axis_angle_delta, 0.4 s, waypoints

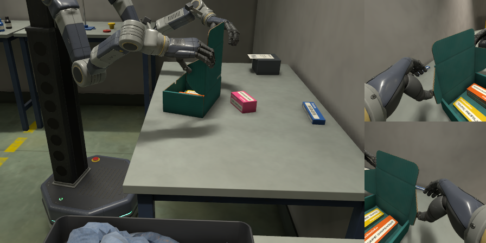R 603 -292 999, 35 50 -79, 88 11 46, 57, tips 15 10 125, 21 83 125, 4 83 125, -13 84 121, -28 85 109. L 640 2 999, 22 -57 -79, -83 32 -46, 57, tips 15 -11 124, 21 -83 125, 4 -83 125, -12 -84 122, -27 -82 111. Base. Camera 793 -1307 1299, -21 88 -44, 97 24 1

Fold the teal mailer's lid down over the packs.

right position: 0.5 1.4 -0.2; rotation: 0.31 0.34 0.89 14.2; gripper: 5.8; thumb: 0.0 0.0 0.0; index: 0.0 0.0 0.0; middle: 0.0 0.1 0.0; ring: 0.0 0.1 0.0
left position: 0.2 -1.6 -0.2; rotation: -0.23 0.43 -0.87 14.4; gripper: 5.8; thumb: 0.0 0.0 0.0; index: 0.0 0.0 0.0; middle: 0.0 0.0 0.0; ring: 0.0 0.0 0.0; little: -0.1 -0.4 -0.2
base: 0.0 0.0 0.0
